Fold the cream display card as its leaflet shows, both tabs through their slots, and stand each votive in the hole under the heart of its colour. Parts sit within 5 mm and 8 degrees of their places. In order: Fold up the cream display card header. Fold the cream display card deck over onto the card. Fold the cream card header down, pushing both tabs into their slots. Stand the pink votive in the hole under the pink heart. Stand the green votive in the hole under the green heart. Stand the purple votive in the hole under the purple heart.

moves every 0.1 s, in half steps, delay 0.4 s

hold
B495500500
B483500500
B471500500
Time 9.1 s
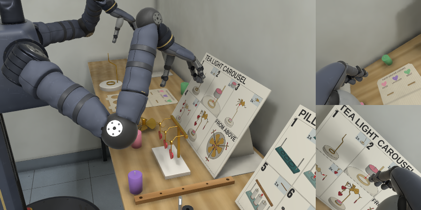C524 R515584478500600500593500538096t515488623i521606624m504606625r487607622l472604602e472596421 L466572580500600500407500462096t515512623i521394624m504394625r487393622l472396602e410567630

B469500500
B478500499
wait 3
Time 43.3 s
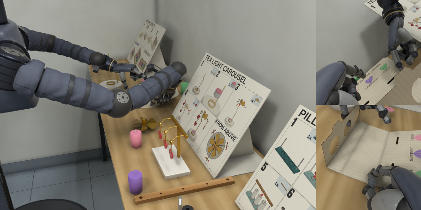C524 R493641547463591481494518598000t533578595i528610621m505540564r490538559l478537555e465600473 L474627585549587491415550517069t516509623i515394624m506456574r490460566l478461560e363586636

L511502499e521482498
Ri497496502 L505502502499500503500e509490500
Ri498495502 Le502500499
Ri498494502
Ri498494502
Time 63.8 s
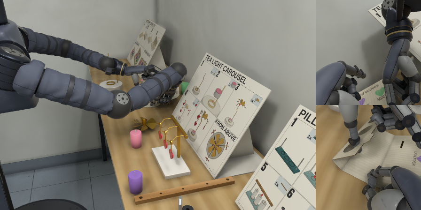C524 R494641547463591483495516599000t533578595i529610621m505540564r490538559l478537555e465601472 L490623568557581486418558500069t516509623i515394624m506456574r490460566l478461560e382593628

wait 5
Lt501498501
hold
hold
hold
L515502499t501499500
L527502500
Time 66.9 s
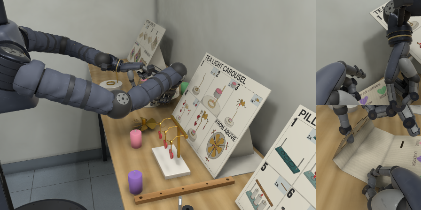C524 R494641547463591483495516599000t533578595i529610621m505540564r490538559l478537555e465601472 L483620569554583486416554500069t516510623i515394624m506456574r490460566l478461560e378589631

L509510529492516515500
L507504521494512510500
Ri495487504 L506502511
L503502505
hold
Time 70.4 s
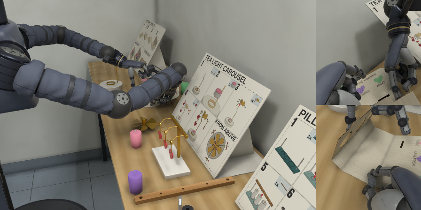C524 R494641547463591483495516599000t533578595i529610621m505540564r490538559l478537555e465601472 L482622575540588473410543510072t515512623i515394624m506456574r490460566l478461560e376577635

Ri495486504 L530512498503500523500
L535518498503500532500
L533520498504500534500
L530518500505500531500
L523516501503500523500t500499500
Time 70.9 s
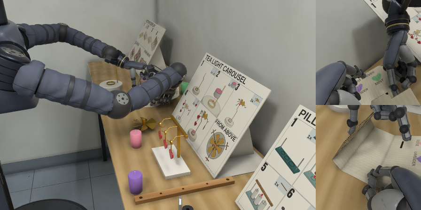C524 R494641548463591483495516599000t533578595i529610621m505540564r490538559l478537555e465601472 L484624575534590474408538511072t515513623i515394624m506456574r490460566l478461560e379574634

L521514501502500517500e534474475
L521516501501500511500
L521516501501500506500
L513512500500498504500t499498501
hold
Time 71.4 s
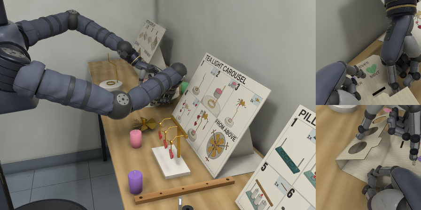C524 R494641547463591483495516599000t533578595i529610621m505540564r490538559l478537555e465602472 L491629575508597477401511512072t516513623i515394624m506456574r490460566l478461560e398557625

L503504501500500500500t499498501
hold
Lt499498500
L503502501
hold
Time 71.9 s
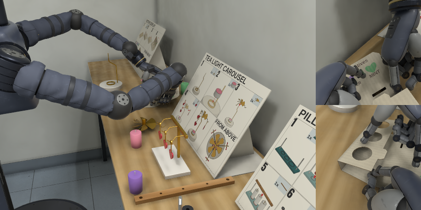C524 R494641547463591483495516599000t533578595i529610621m505540564r490538559l478537555e465602472 L493631575505597477401507511072t515513623i515394624m506456574r490460566l478461560e401557623

hold
Lt499499501
Ri495485503
hold
hold
Ri495485504
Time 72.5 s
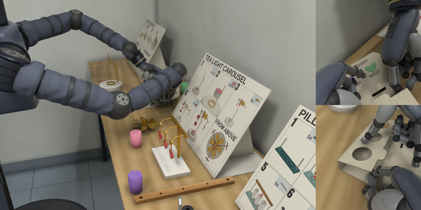C524 R494641547463591483495516599000t533578595i529610621m505540564r490538559l478537555e465602472 L493631575505597477401507511071t515512623i515394624m506456574r490460566l478461560e401557623

hold
hold
hold
Ri495484505
Lt499499500
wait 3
Ri495485504
hold
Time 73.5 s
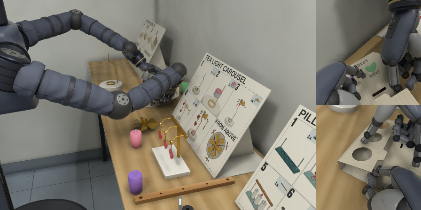C524 R494641548463591483495516599000t533578595i529610621m505540564r490538559l478537555e465602472 L493631575505597477401507511072t515512623i515394624m506456574r490460566l478461560e401557623

hold
Lt500499499
Lt500500499
Lt499501499
Lt499503499
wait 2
Lt498501499
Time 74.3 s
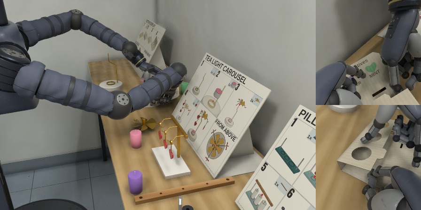C524 R494641548463591483495516599000t533578595i529610622m505540564r490538559l478537555e465602472 L493631575505597477401507511072t515513622i515394624m506456574r490460566l478461560e401557623

hold
Lt498500500
hold
Lt499500500
hold
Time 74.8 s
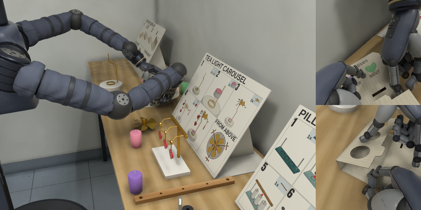C524 R494641548463591483495516599000t533578595i529610622m505540564r490538559l478537555e465602472 L493631575505597477401507511076t515517620i515394624m506456574r490460566l478461560e401557623

hold
Ri495486504
hold
hold
hold
hold
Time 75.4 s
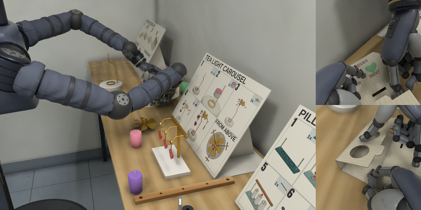C524 R494641547463591483495516599000t533578595i529610621m505540564r490538559l478537555e465602472 L493631575505597477401507511077t514518620i515394624m506456574r490460566l478461560e401557623

hold
hold
Ri495486503
hold
hold
Ri495485504
hold
Ri495484504
hold
hold
hold
hold
Ri495484505
hold
hold
hold
hold
Ri495485504
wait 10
Ri495486503
hold
hold
hold
Ri495485504
hold
hold
hold
hold
hold
hold
Ri495485505 Lt500499501
hold
hold
L502500508503500494500
Ri495486504 L501498515506500486500t500498500
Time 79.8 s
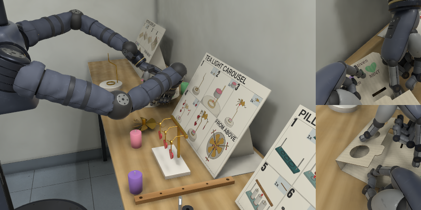C524 R494641548463591483495516599000t533578595i529610621m505540564r490538559l478537555e465602472 L493631575505597477401507511077t514518620i515394624m506456574r490460566l478461560e401557623

L498494522507500478500t499498500
L495492525508500476500
Ri495486504 L498494522508500476500
L501498515507500478500
Ri495487503 L502502508508500480500t500498501
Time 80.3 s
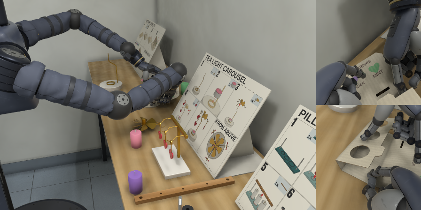C524 R494641547463591483495516599000t533578595i529610622m505540564r490538559l478537555e465602472 L493630578514597481402517512077t515517620i515394624m506456574r490460566l478461560e398558625

L505506504509498479500
L505508502509498479500t500501500
L506508503509498482500
Ri495486504 L510508502505500488500
L514514502502500495500t500499501
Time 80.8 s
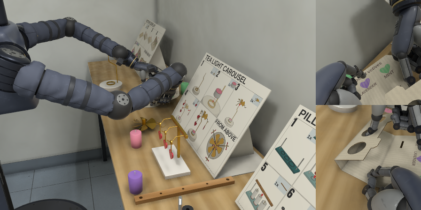C524 R494641547463591483495516599000t533578595i529610621m505540564r490538559l478537555e465602472 L493629581534593489408536513074t515515621i515394624m506456574r490460566l478461560e389570631

L518518500501500497500t500498501
L520518499t500499500
L522516500
L522512500
L518512500e513500491
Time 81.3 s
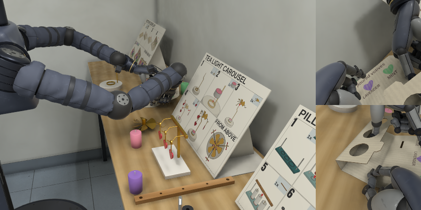C524 R494641547463591483495516599000t533578595i529610621m505540564r490538559l478537555e465602472 L496631582543590493411544514076t515516621i515394624m506456574r490460566l478461560e387578630

L512512501
L507512501
L505514502
L504510500
L504506500
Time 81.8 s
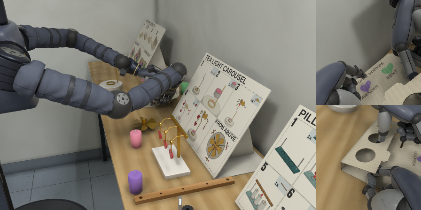C524 R494641547463591483495516599000t533578595i529610621m505540564r490538559l478537555e465601472 L500634582544590493411544514077t515517620i515394624m506456574r490460566l478461560e391580628

hold
hold
hold
hold
hold
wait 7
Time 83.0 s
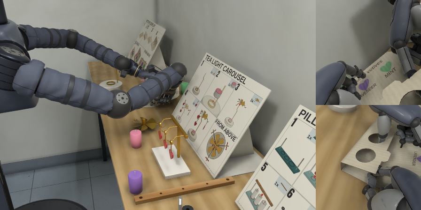C524 R494641547463591483495516599000t533578595i529610621m505541564r490538559l478537555e465601472 L501636582543590493411544515077t515518620i515394624m506456574r490460566l478461560e392581627

hold
hold
Lt501498501
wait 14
R498512496
R502500499 Lt500498501
R508492498490502498500
R512484496492504497500i497490503
R520476494494504497500i499493501
R523470497496506497500i503507498
R513474500498510496500i504510497
R502478499499512494500i504511497
R495470498498518492500i502508497
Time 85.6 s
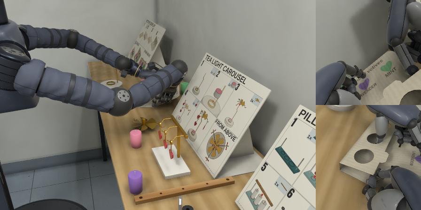C524 R495639547463591480496520598000t533578595i524597625m505540564r490538559l478537555e466599473 L501636582543590493411544514077t515517620i515394624m506456574r490460566l478461560e392581627

R488462499498526492500
R483462502497528490500
R479468504497528490500
R472480508495528491500i500501500e501506477
R463494511495528491500
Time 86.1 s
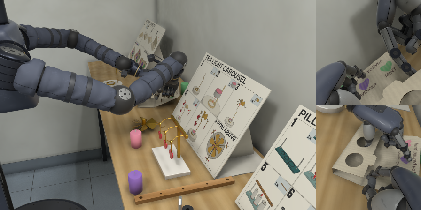C524 R497630547466592483511522597000t533578595i528608622m505540564r490538559l478537555e468598468 L501636581543590493411544514077t514517620i515394624m506456574r490460566l478461560e392581627

R457500513495528491500
R455500517494530492500
R455500517492530493500
R456500516492530493500
R464500512495524494500
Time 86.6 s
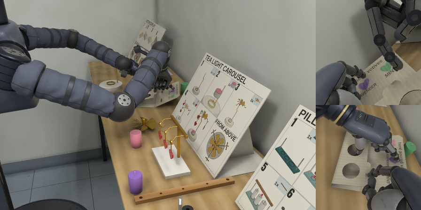C524 R491624548471595488536523590000t533578595i529610621m505541564r490538559l478537555e468600463 L501636581543590493411544514077t514517620i515394624m506456574r490460566l478461560e392581627

R472502510495518494500
R481508507496512497500
R489516506497508499500
R496530500
R501542497
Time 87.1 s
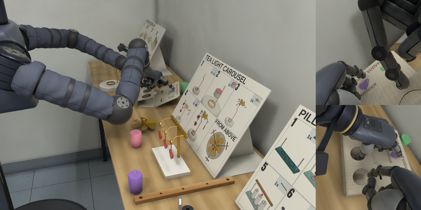C524 R478624553475596490562524574000t533578595i529610621m505540564r490538559l478537555e466603466 L501636582543590493411544514077t514517620i515394624m506456574r490460566l478461560e392581627

R507548496
R509546495
R504538495
R503526496 Lt501499501
R501520497
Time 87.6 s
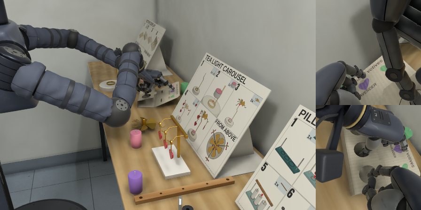C524 R476631553476596489567525570000t533578595i529610621m505540564r490538559l478537555e463607465 L501636581543590493411544514077t514517620i515394624m506456574r490460566l478461560e392581627

R501518497
hold
R500510500
hold
Rt500499501
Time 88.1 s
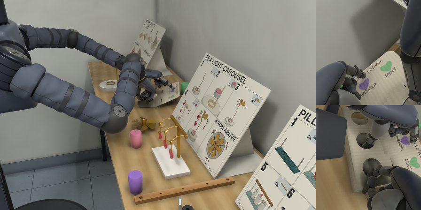C524 R477639552476596490566524571000t533579594i529610621m505540564r490538559l478537555e462610463 L501636582543590493411544514077t515517620i515394624m506456574r490460566l478461560e392581627

Lt501499500
hold
hold
hold
R501508497496500502500i501500500
Rt499499501
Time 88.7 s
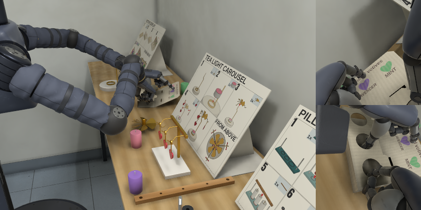C524 R477639552477597491567523571000t533578594i528610621m505540564r490538559l478537555e462610463 L501636581543590493411544515077t514517620i515394624m506456574r490460566l478461560e392581627

R500508500
Ri500500501
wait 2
Rt500500501i500502499
Rt501500501i500502499
hold
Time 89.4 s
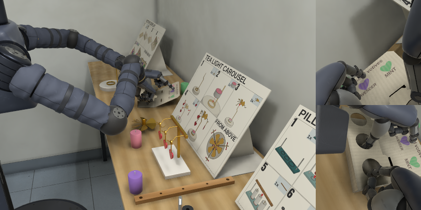C524 R477639552477597491567522571000t532578594i529609622m505540564r490538559l478537555e462610463 L501636581543590493411544515077t514517620i515394624m506456574r490460566l478461560e392581627

hold
hold
Ri500502499
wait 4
Rt500499501
hold
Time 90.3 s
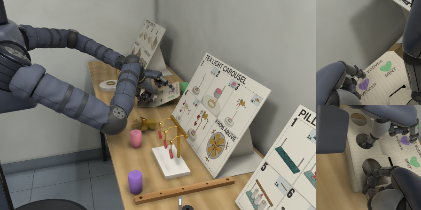C524 R477639552477597491567522571000t533578594i529610621m505540564r490538559l478537555e462610463 L501636581543590493411544515077t514517620i515394624m506456574r490460566l478461560e392581627

hold
hold
hold
Ri500502499
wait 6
Lt502500500
hold
hold
hold
Lt501500501
hold
hold
hold
Lt502498500
Rt500499501 Lt501498500
hold
Lt501500500
Lt501500501
hold
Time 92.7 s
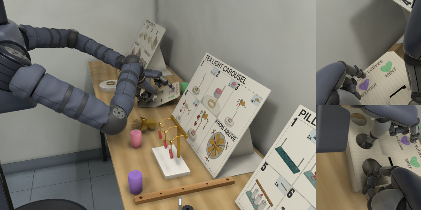C524 R477639552477597491567522571000t533578594i529610621m505541564r490538559l478537555e462610463 L501636582543590493411544515077t515517620i515394624m506456574r490460566l478461560e392581627

hold
hold
hold
hold
Ri500501500 Lt501499500
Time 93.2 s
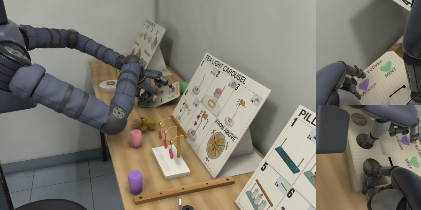C524 R477639552477597491567522571000t533578595i529610621m505541564r490538559l478537555e462610463 L501636581543590493411544515077t515518620i515394624m506456574r490460566l478461560e392581627

Lt501498500
hold
Lt501499500
Lt501499501
hold
L498502501498502501500
R500512500 L494498501494506501500
Rt501500500 L492494502491508500500
R499512498i501502499 Le487510505
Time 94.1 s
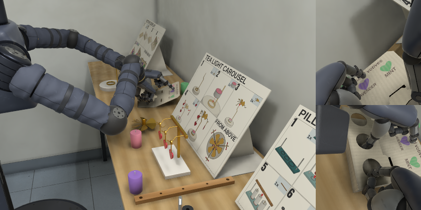C524 R477639552477597491567522571000t533578595i529610622m505540564r490538559l478537555e462610463 L501636581543590493411544515076t515517620i515394624m506456574r490460566l478461560e392581627

L500498500t500497502e488530499
Rt500501500 Le485542497
L501502502e484544495
R500512500t499500500 Le486540494
Le488542490
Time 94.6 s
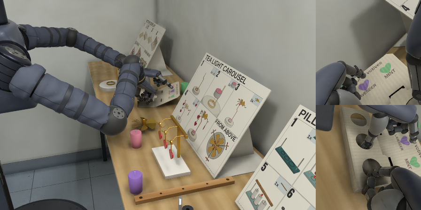C524 R477639552477597492567522571000t533578595i529610621m505541564r490538559l478537555e462611462 L500635581543590488412544516075t515516621i515394624m506456574r490460566l478461560e390580628

Le487544489
Le487550484
Ri500501500 Lt500499500e488550481
Rt499500501 Le491548478
L501498502499500503500t500491502i500512502e494538480
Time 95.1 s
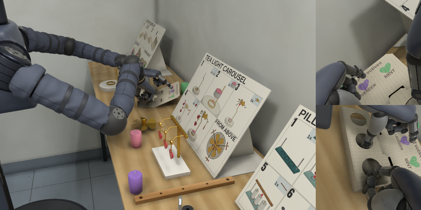C524 R477639552477597492567522571000t533578594i529610621m505540564r490538559l478537555e462611462 L499635581542590488412544516072t515513623i515394624m506456574r490460566l478461560e386594626

L498490501496502509500t500484502i500518498e504506495
Rt500499501 L500482500495504516500i500516496
L504478503498504522500i500513486
Ri500501499 L509476500502502526500t500503500i500510494
Rt501498503 L512474498504502525500t500501500i500504505m500500498r500500498l501500498
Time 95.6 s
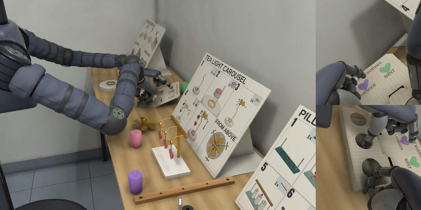C524 R477639552478597492567521571000t532579594i529610622m505541564r490538559l478537555e462611462 L499634581541590487411543516064t515508624i515401625m506456574r490460566l478461560e384603622

L516478496507502526500t500495500i500502505m500500497r500500497
L525482496509504527500t500490500i501505496m500500497l501500497
L537482492512506528500t500503498i500498492m500500502r500500502l500500502
L540484490516508530500t500501498i500497492l500500502
Ri500500501 L541484488516510530500t500497493i500498492
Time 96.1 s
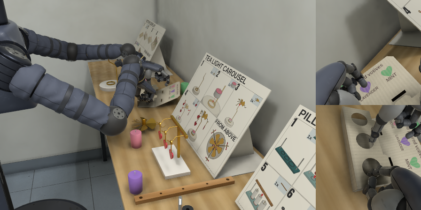C524 R477639552477597492567522571000t532578594i529610621m505540564r490538559l478537555e462611462 L499628581523596486405525519048t515502626i515420618m506456574r490460566l479461559e392595622

Ri500499501 L539484489517510527500t500488486
L536488490515508524500t501484489i500504500r500500499
L533502494511506517500t499502500i500500499r500499500
L532518497507504510500t500501497i500500499r499500500
Ri499500500 L531530499t499499497i500502499r499500500
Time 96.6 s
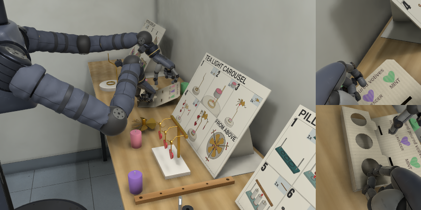C524 R477639552477597492567522571000t533578595i529610621m505540564r490538559l478537555e462611462 L507623579495600497404496526042t516495623i516420610m506456574r490460566l479461559e411584611

Rt499499501 L527538500501500502500t500487494i501509498m500500497r500500498l500500498
L521540501t500498494i500499500m500501500r501500500l500500501
L516534501m500500501r500500501l500500501
L507528501t500505497r500500501
L498524501
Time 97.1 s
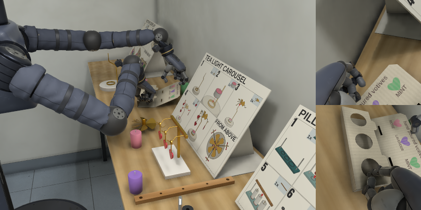C524 R477639552478597492567521571000t533578595i529610621m505540564r490538559l478537555e462611462 L516626577481598506407480530030t516485612i516423608m506456574r490460566l479461559e426577591

Rt501500500i500499500 L488520504
L481514503
L481504503499500498500
L480490501
L479474502500500496500
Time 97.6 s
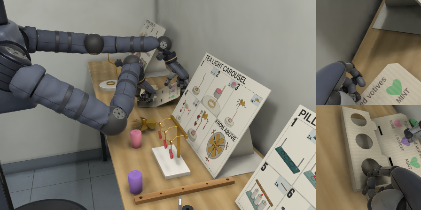C524 R477639552478597492567521571000t532578595i529610621m505540564r490538559l478537555e462611462 L518634577480598506407479530030t516484607i516422607m506456575r490460566l478461560e427579588

Ri499499501 L474464502498500492500e468492555
Rt499500500 L468462503496500493500i500501500e463492555
L463466503496500493500m500500499
L465474502496500493500
L472482503
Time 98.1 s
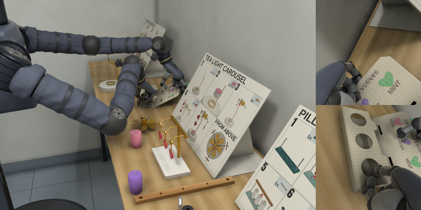C524 R477639552477597492567522571000t533578595i529610621m505540564r490538559l478537555e462611462 L512631578484598506406483530030t516484607i516421608m506456575r490460566l478461560e419582602

L485494501497500499500i500502499
Li500503499
Rt501500500 Lm500500501
L503504501
R501512497496498505500i500498500
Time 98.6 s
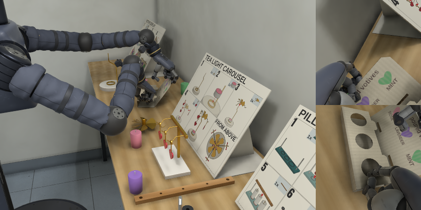C524 R477639552478597492567522571000t532578594i529610621m505540564r490538559l478537555e461611462 L503623578490599504405490530031t516484607i516420608m506456574r490460566l478461560e411582612

R504512495498494510500 Li500504499m500500501
R506512495500490513500 L498502501i501504499
R506512495500490513500i499498501 L489498501499500498500
R504510495499492512500i499497501 L480494501
R504510498497494508500i499497502 L477494503498502496500i501504499
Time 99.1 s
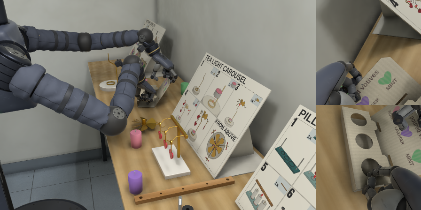C524 R477639552477597492566521572000t533578594i529610621m505540564r490538559l478537555e462611462 L503623578490599503405490530031t516484607i516420608m506457574r490460566l478461560e411582612

L477498503498502496500
L474500502498500496500i500505499
Ri499499501 L474500502498500496500m500499502
L474504502
L475506504497500499500i501506498
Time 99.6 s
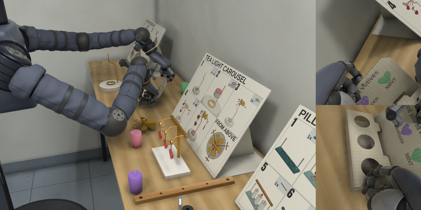C524 R479639552471595494559523578000t533578594i529609622m505540564r490538559l478537555e462610460 L499621578494600503405493531030t516484607i516420608m506457574r490460566l478461560e407583616

Ri500500499 L475508504498500496500
L475510504498500496500
L475512504
L479514502498500501500m500498503
R499510498i499498501
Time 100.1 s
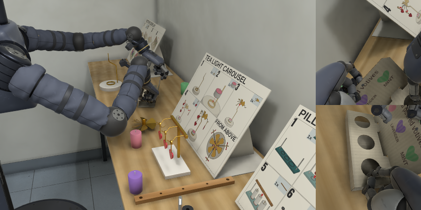C524 R479639552471595494559523578000t533578594i529609622m505540564r490538559l478537555e462610460 L493619579498600502405497530030t516484607i516420608m506457574r490460566l478461560e401584620

L496514502499502503500
hold
Li501506498
L501512502
L503504501i501507498
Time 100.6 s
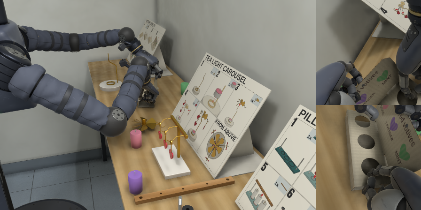C524 R479639551471595493559523578000t533578594i529610621m505541564r490538559l478537555e462611460 L488619579502600501405502530030t516484607i516421607m506457574r490460566l478461560e395585624

R500506500i500497502 L507496501m499498503
R498494501 L515488503i501506499
R496476502 L519476506
R495450503497500504500i499499500 L513460511i500498501m500501499
R488434502i500502499 L507450519i499496501e505470504
